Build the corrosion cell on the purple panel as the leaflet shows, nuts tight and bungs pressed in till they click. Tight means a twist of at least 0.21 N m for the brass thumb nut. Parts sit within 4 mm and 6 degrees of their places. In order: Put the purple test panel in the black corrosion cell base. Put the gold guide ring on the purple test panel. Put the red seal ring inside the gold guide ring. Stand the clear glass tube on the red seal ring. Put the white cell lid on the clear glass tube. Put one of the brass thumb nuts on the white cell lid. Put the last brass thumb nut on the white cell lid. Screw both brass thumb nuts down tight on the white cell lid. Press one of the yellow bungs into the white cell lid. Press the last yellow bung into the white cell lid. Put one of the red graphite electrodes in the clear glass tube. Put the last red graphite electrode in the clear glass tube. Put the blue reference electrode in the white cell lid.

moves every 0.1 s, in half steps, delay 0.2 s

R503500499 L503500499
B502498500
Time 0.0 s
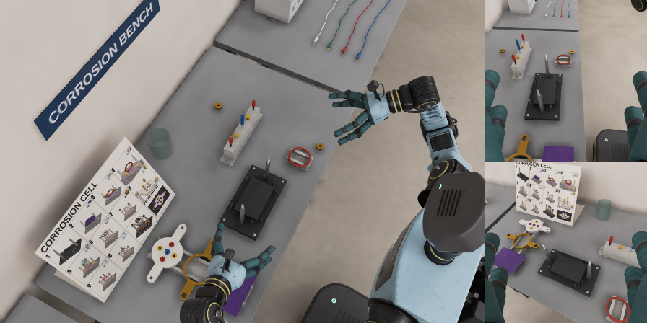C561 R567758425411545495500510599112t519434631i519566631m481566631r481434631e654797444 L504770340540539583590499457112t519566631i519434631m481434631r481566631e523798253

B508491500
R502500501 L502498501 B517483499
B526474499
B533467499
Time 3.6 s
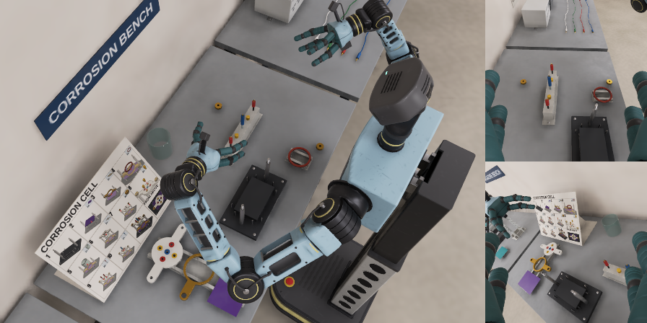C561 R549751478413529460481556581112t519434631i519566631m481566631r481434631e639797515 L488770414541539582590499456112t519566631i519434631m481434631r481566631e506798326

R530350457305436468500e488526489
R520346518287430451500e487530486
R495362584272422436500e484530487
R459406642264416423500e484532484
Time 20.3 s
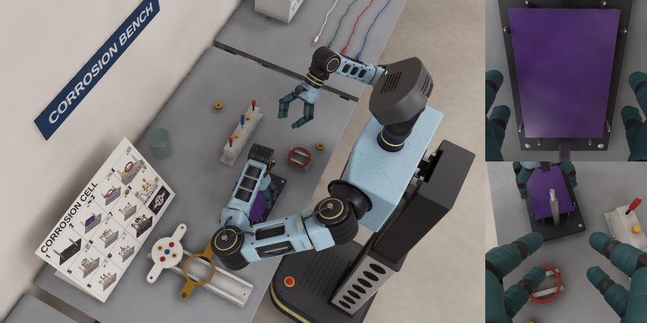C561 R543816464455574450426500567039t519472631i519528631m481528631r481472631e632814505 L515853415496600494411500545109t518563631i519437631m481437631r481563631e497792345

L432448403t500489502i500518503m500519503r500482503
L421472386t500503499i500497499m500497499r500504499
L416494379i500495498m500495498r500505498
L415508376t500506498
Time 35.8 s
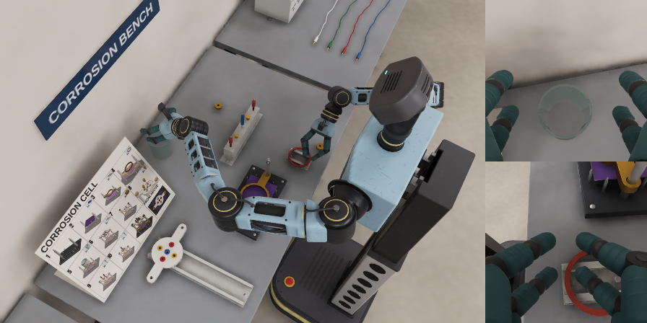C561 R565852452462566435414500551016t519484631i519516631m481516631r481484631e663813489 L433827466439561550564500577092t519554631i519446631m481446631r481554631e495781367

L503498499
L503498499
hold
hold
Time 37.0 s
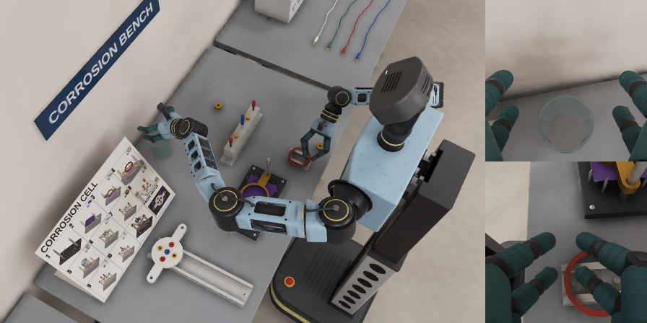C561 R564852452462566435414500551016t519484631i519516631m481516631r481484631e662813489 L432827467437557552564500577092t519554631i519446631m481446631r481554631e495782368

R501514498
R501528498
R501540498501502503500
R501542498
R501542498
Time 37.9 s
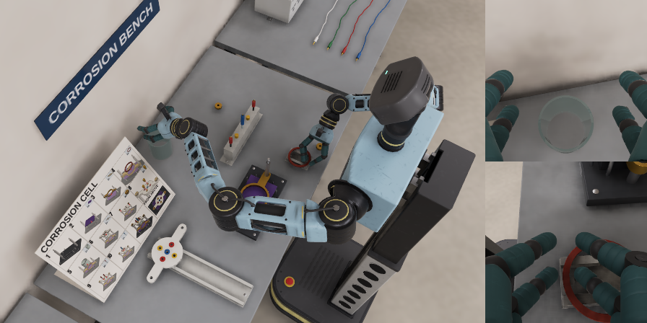C561 R564861452460565435415500552013t519486631i519515631m481514631r481486631e662815486 L432827467437557552564500577092t519554631i519446631m481446631r481554631e495782368

Rt500505500i500496500m500495500r500505500
Rt500505500i500496500m500495500r500505500
Rt500505500i500496500m500499500r500499500
Ri500496500m500500499r500499499
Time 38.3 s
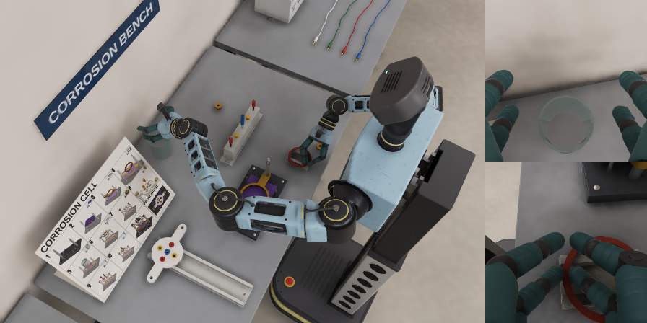C561 R564863452460565435415500552002t519492631i519510631m481510632r481490631e662816486 L432827467437557552564500577092t519554631i519446631m481446631r481554631e495782368

Ri500495500
Rt500503498i500495498m500492497r500508497
Rt500511494i500484491m500480491r500520491
Rt500520488i500472481m500468481r500532482
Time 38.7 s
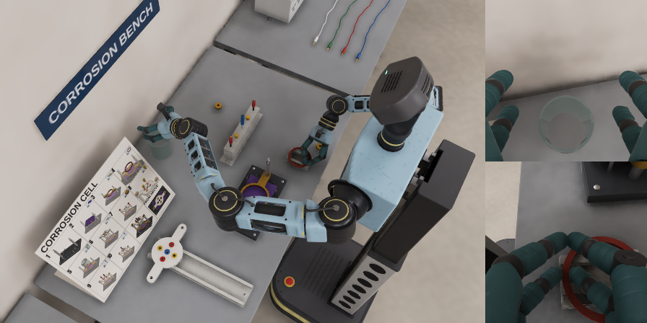C561 R564863452461565435415500552000t519494632i519508632m481510631r481489631e662816486 L432827467437557552564500577092t519554631i519446631m481446631r481554631e495782368

Rt500525483i500465473m500462472r500538473
Rt500524484
hold
R501488498m500463472
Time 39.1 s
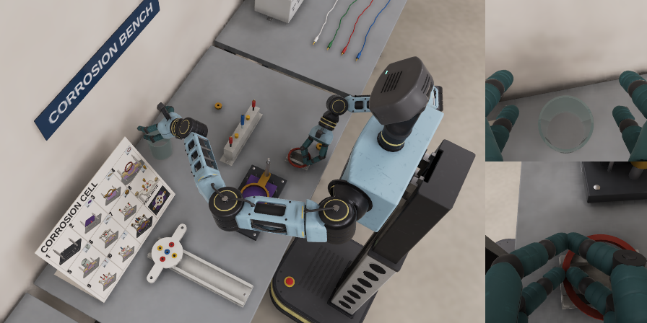C561 R564863452461565435415500552000t519497630i519506630m481507631r481492631e662816486 L432827467437557552564500577092t519554631i519446631m481446631r481554631e495782368

R498466499
R485438499500502500500
R466410500500504500500
R438394500499506497500
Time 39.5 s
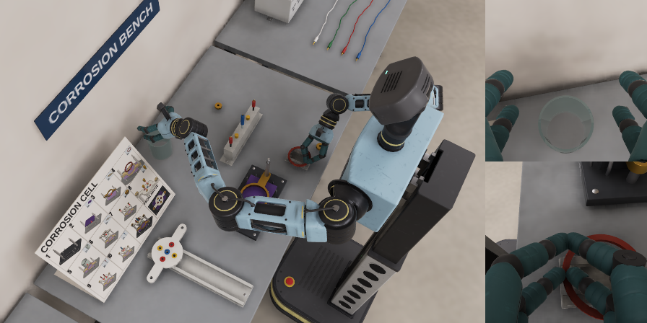C561 R564859452460565435415500552000t519497630i519506630m481507631r481492631e662815486 L432827467437557552564500577092t519554631i519446631m481446631r481554631e495782368

R411390499497508496500
R391398495497512496500e368550523
R375408491497514496500e349548513
R367420480495518497500
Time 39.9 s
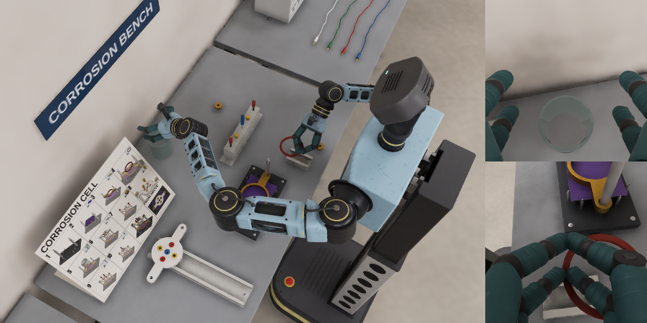C561 R553842452459566437417501555000t519497630i519506630m481507631r481492631e653818491 L432827467437557552564500577092t519554631i519446631m481446631r481554631e495782368

R363432468495520497500
R369448448494524494500
R379462425494528494500
R406484398492530493500
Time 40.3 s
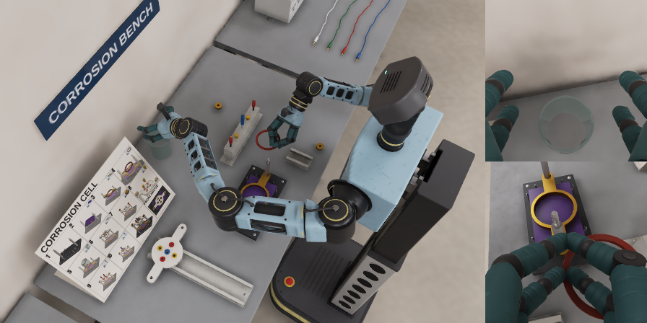C561 R530829449455566439423506563000t519497630i519506630m481507631r481492631e627825492 L432827467437557552564500577092t519554631i519446631m481446631r481554631e495782368

R437506374491530495500
R476530361493530496500
R506552360493526496500
R528572374494522499500
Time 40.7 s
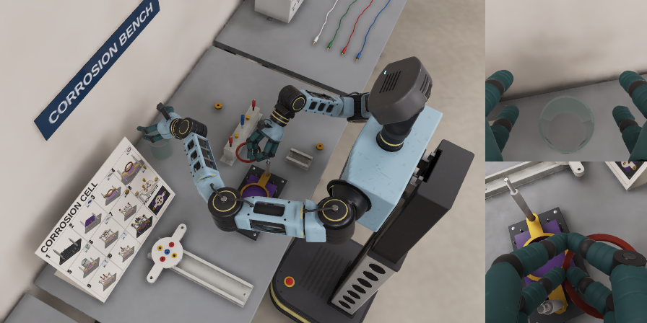C561 R513827432449566445435512575000t519497630i519506630m481507631r481492631e607827484 L431827466437557552564500577092t519554631i519446631m481446631r481554631e495782368

R536588394494516499500
R533588424496512500500
R525578454
R516558479
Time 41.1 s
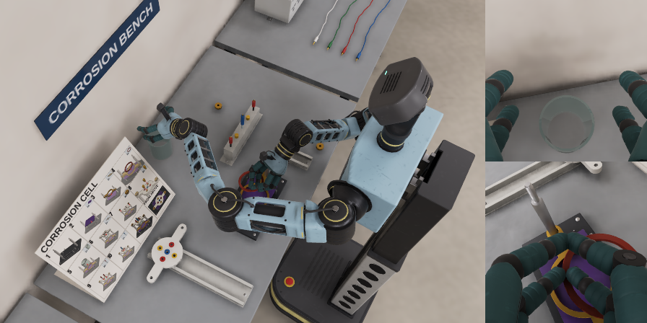C561 R516839411443565449445516582000t519497630i519506630m481507631r481492631e610833471 L431827466437557552564500577092t519554631i519446631m481446631r481554631e495782368

hold
hold
hold
hold
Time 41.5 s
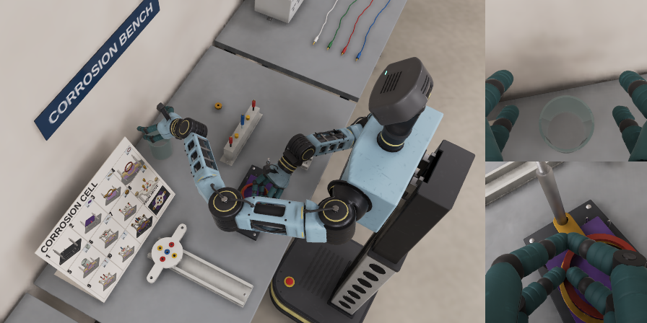C561 R518848408442565450446516583000t519497630i519506630m481507631r481492631e616835467 L431827466437557552564500577092t519554631i519446631m481446631r481554631e495782368

R503500499
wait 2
R503502499
R504504500501502503500
R504508500
R506510501500502504500
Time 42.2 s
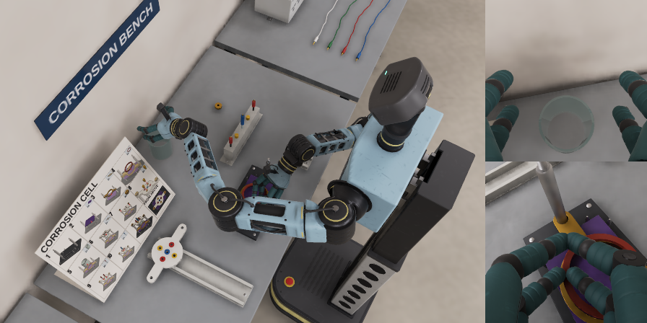C561 R519849407442565450446516583000t519497630i519506630m481507631r481492631e617835467 L431827466437557552564500577092t519554631i519446631m481446631r481554631e495782368

R504512500
R504512500
R503512499
R503512499
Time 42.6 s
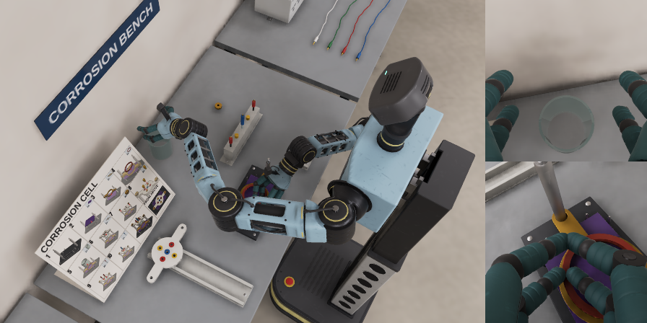C561 R519851408441564451447515583000t519497630i519506630m481507631r481492631e619835467 L431827466437557552564500577092t519554631i519446631m481446631r481554631e495782368

R503510499
R503510499
R503510499
R503512499
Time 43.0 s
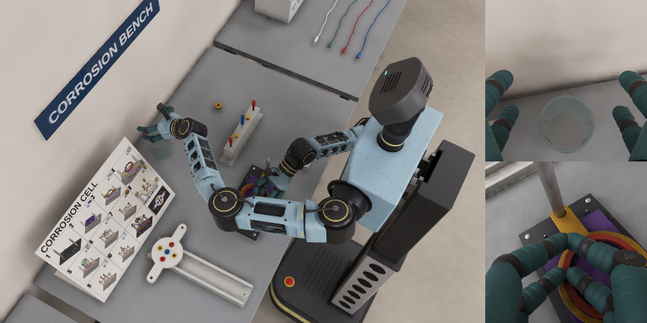C561 R519853408441563451447515583000t519497630i519506630m481507631r481492631e619835467 L431827466437557552564500577092t519554631i519446631m481446631r481554631e495782368

R502510501
R502498501
hold
hold
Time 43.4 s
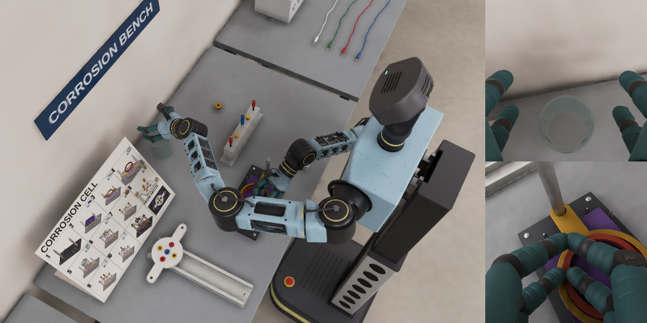C561 R519854407440563450447515583000t519497630i519506630m481507631r481492631e620835467 L432827466437557552564500577092t519554631i519446631m481446631r481554631e495782368

hold
hold
hold
Rt500521486i500468476m500465474r500535475
Rt500511493i500479487m500477486r500523486
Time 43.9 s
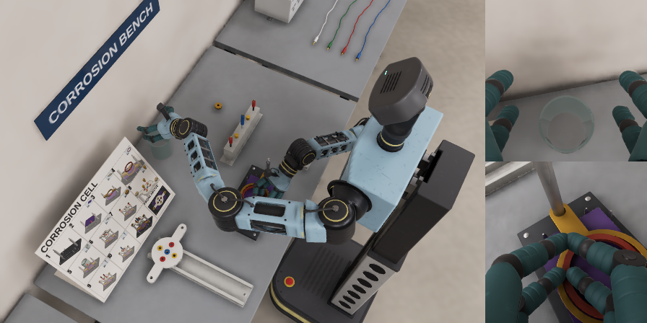C561 R519854408441563451447515583000t519497630i519506630m481507631r481492631e620835467 L431827466437557552564500577092t519554631i519446631m481446631r481554631e495782368

Rt500496499i500499497m500497497r500503497
Rt500488501i500509501m500508500r500493500
Rm500508500r500492500
Ri500508502m500508500r500492501
Rt500497501m500504500r500496501
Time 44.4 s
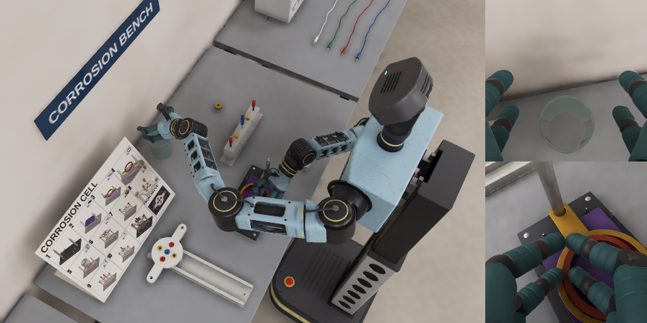C561 R519854408441563451447515583003t519489630i519509630m481511631r481489630e620835467 L431827466437557552564500577092t519554631i519446631m481446631r481554631e495782368

Rm500501500r500499500
Rr500501500
hold
Rm500499500
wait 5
R504498500
hold
hold
hold
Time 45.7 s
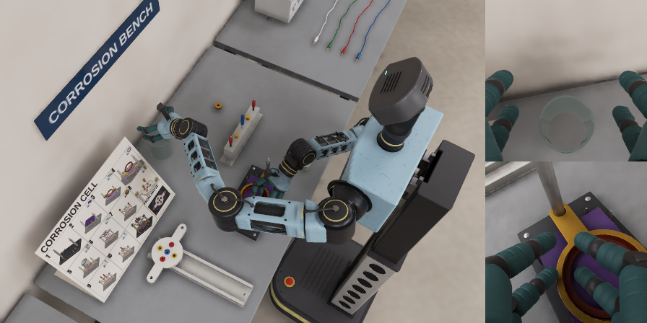C561 R519854408441563451447515583014t519484631i519515631m481515631r481485631e620835467 L431827466437557552564500577092t519554631i519446631m481446631r481554631e495782368

R502476501 L503512499
R502450501t500494500i500507500m500506500r500494500 L504528500
R500416509502502501500t500489500i500512500m500512500r500488500 L504548502
R497394519502508501500 L504558502
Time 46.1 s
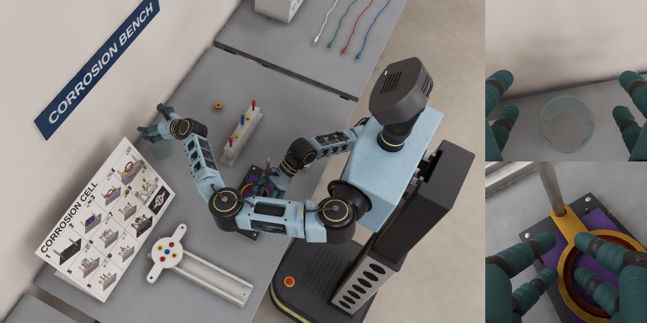C561 R519853408441563451447515583014t519484631i519515631m481515631r481485631e620835467 L431827466437557552564500577092t519554631i519446631m481446631r481554631e495782368

R491380545504518502500 L504556500
R485378574504530502500m500503500 L504542500
R477394604505542503500e458490511 L504524500
R473414624507550504500
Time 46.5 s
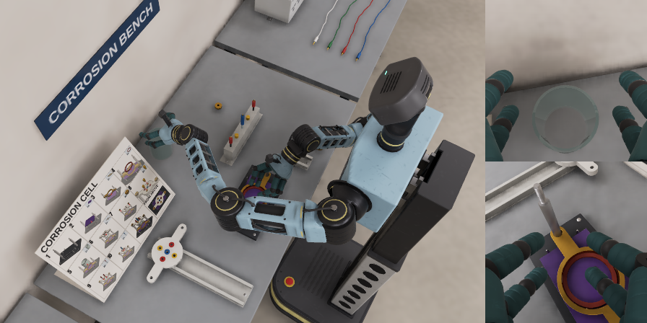C561 R518834413437564455452514587036t519474631i519526631m481527631r481473631e615835466 L432837467437557552564500577092t519554631i519446631m481446631r481554631e496786370

R467438639508556502500
R465454647508560502500
R464472652509562500500
R464484653511562501500
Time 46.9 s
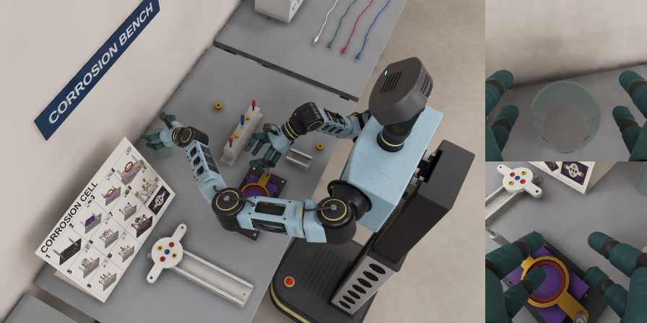C561 R513820434427564477478510597037t519473631i519527631m481527631r481473631e609833468 L432840467437557552564500577092t519554631i519446631m481446631r481554631e497788371

R464498653511562501500e479488521
R464506653512562500500e477488521
R467514644510560499500e478488520
R471520628508552498500
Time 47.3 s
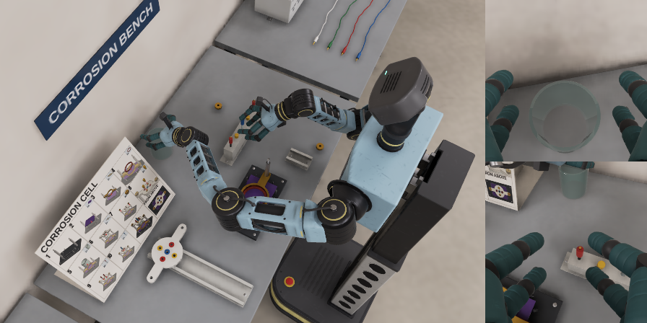C561 R506818461424564507513505599037t519473631i519527631m481527631r481473631e605832470 L432840467437557552564500577092t519554631i519446631m481446631r481554631e497788371

R478524598507540499500
R486524567506528501500
R495518538504518500500 L504498497
hold
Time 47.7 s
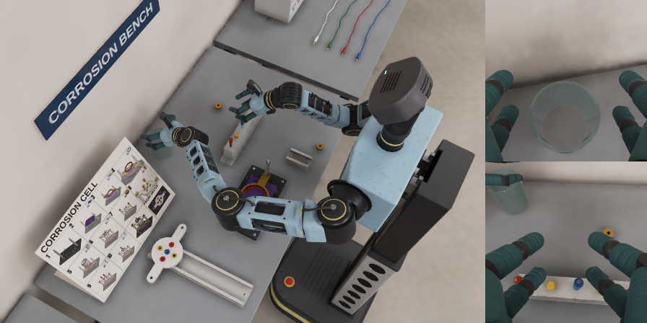C561 R501821482430565530540501592037t519473631i519527631m481527631r481473631e602830473 L432840467437557552564500577092t519554631i519446631m481446631r481554631e497788371

R502502505
hold
hold
L503514499
L502530496501500498500
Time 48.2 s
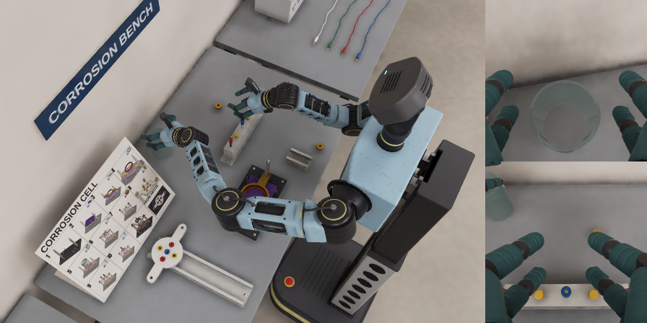C561 R500823485432564535545500589037t519473631i519527631m481527631r481473631e602830473 L432840467437557552564500577092t519554631i519446631m481446631r481554631e497788370

L502544496
L502546496
L505550496
L504548497
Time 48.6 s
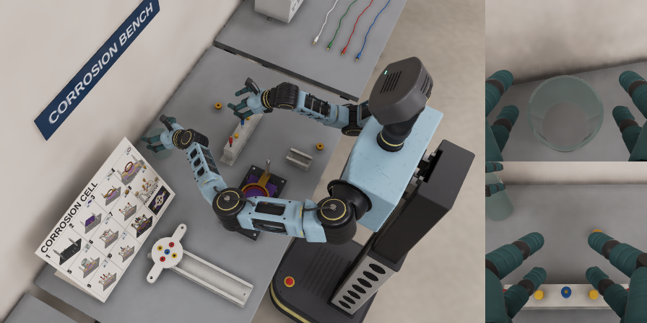C561 R500823485432564535545500589037t519473631i519527631m481527631r481473631e601830473 L432844467437557552564499577092t519554631i519446631m481446631r481554631e498790371

L505546498
L503540499t500495500i500505500m500506500r500495500
L504528500t500489500i500511500m500512500r500489500
Lt500489500i500511500r500489500
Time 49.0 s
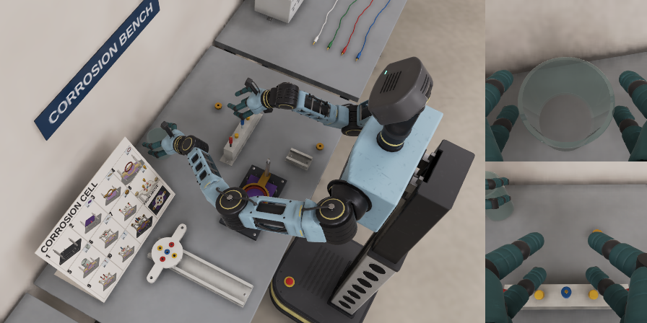C561 R500823485432564535545500589037t519473631i519527631m481527631r481473631e601830473 L432852466437558552564499577092t519554631i519446631m481446631r481554631e500794374

L504504497t500494500i500505500m500505500r500495500
Lt500495500i500510500m500511500r500491500
Lt500484499i500527498m500528498r500475498
Lt500473497i500542493m500543492r500459493
L503500499
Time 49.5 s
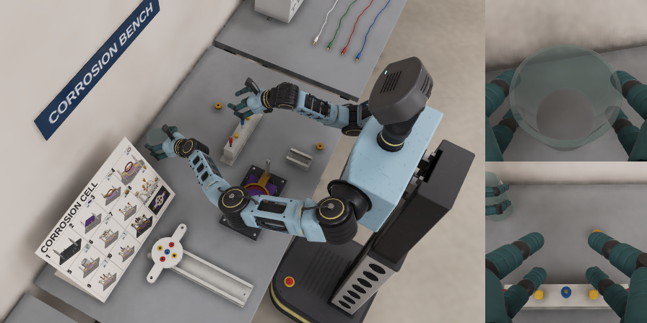C561 R500823485432564535545500589037t519473631i519527631m481527631r481473631e602830473 L432856466437557552564499577077t519546631i519453631m481453631r481546631e501796375

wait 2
L511480497500498500500
L522456494500494500500
L545428484502484501500
L570410472502474501500
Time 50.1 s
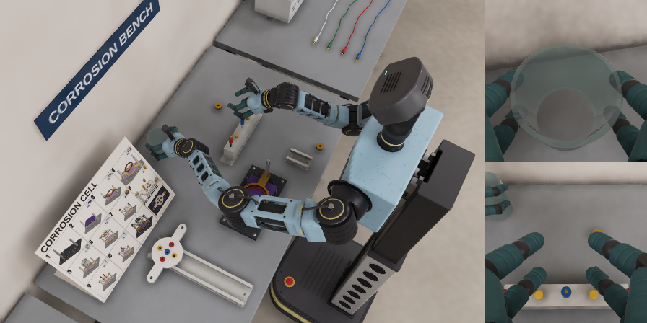C561 R500823485432564535545500589037t519473631i519527631m481527631r481473631e601830473 L432856466437558552564500577074t519545631i519455631m481455631r481545631e501795375

L598402458502466501500
L615406449499462502500e485478457
L625418439499462502500e485472469
L631432433500462500500e485462485
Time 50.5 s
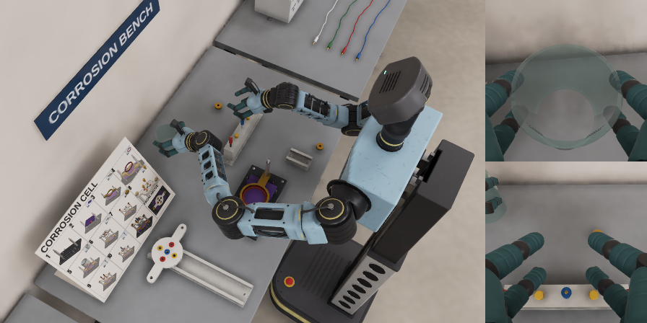C561 R500823485432564535545500589037t519473631i519527631m481527631r481473631e602830473 L442843462431558544553499585074t519545631i519455631m481455631r481545631e498793365

L634444427500464500500e484448496
L636454422500464500500e485436515
L637464418498466499500e487428527
L636474415498468499500e493426542
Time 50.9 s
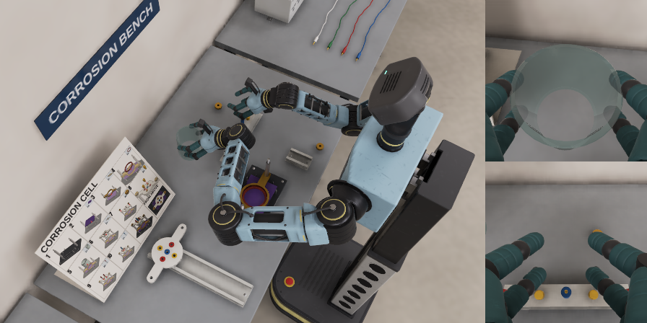C561 R500823485432564535545500589037t519473631i519527631m481527631r481473631e601830473 L464831451423557529534499594074t519545631i519455631m481455631r481545631e495787360

L635484412497468501500e499426556
L634494410497470501500e506434567
L633508409496470500500e517446585
Re498498499 L629524411496472500500e529450601
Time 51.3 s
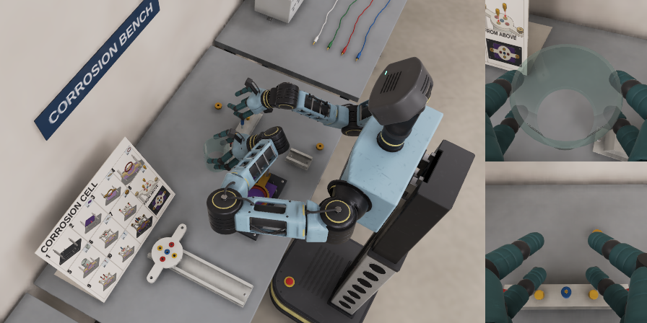C561 R500823485432564535545500589037t519473631i519527631m481527631r481473631e601830473 L484826439420558517519498598074t519545631i519455631m481455631r481545631e493775365

L612546420497476501500e540468606
L592562432497480501500e544490599
L562568454497486501500e539508579
L536560472498490499500e533510557
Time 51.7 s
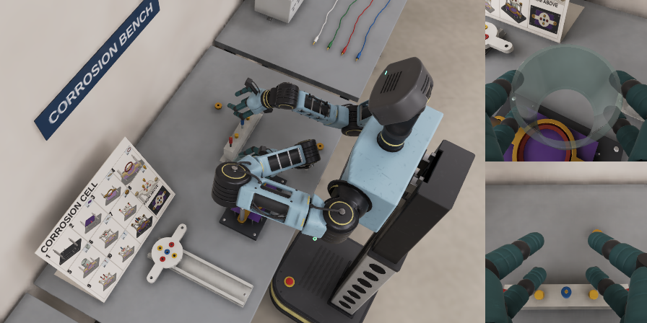C561 R500823485432564535545500589037t519473631i519527631m481527631r481473631e601830473 L509830422418558503502498600074t519545631i519455631m481455631r481545631e497766381

L517540486e520500534
Le510498515
hold
hold
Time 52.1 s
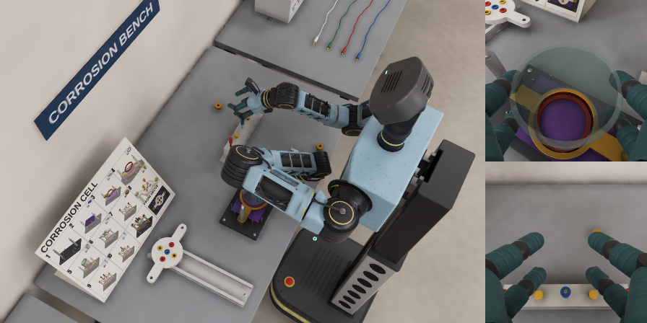C561 R500823485432564535545500589037t519473631i519527631m481527631r481473631e601830473 L517841416418557497496499600074t519545631i519455631m481455631r481545631e503768392

hold
hold
L501500498498500499500
L499504497499500497500e500490500
L499508497499500497500e503488504
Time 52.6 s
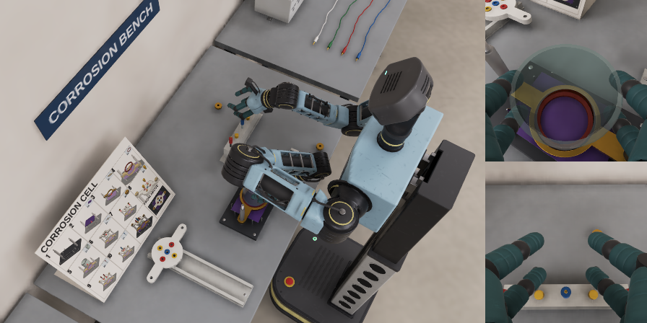C561 R500823485432564535545500589037t519473631i519527631m481527631r481473631e601830473 L517841416418558497495499600074t519545631i519455631m481455631r481545631e504767393

L499510497499500497500e507486508
L501510498e511488513
L501510498e512484516
L503510499e514488517
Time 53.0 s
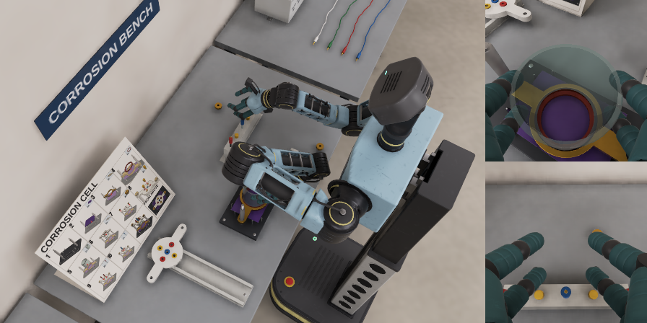C561 R500823485432564535545500589037t519473631i519527631m481527631r481473631e601830473 L516843415419559496495500600074t519545631i519455631m481455631r481545631e504766393

L503510499e514488517
L501498498e497498496
Le495502493
hold
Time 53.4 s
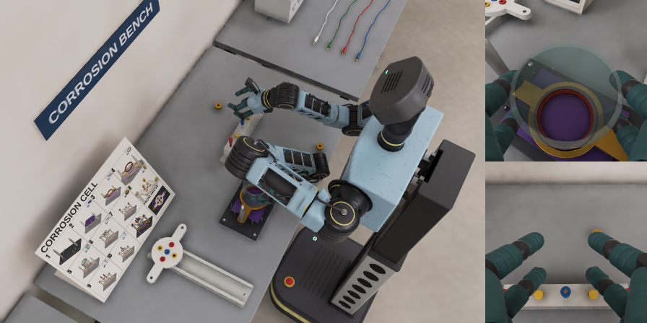C561 R500823485432564535545500589037t519473631i519527631m481527631r481473631e601830473 L516844415419558496495501600074t519545631i519455631m481455631r481545631e506764396

hold
hold
hold
hold
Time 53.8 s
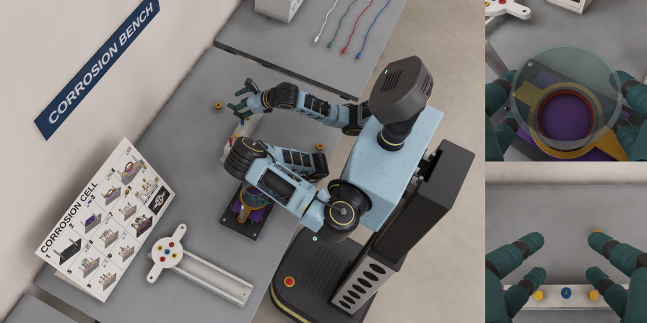C561 R500823485432564535545500589037t519473631i519527631m481527631r481473631e602829473 L516844415419559496495500600074t519545631i519455631m481455631r481545631e506764395

L503494499
R501498498 L503490499e504488502
Le506482506
L503498499502500501500e509482509
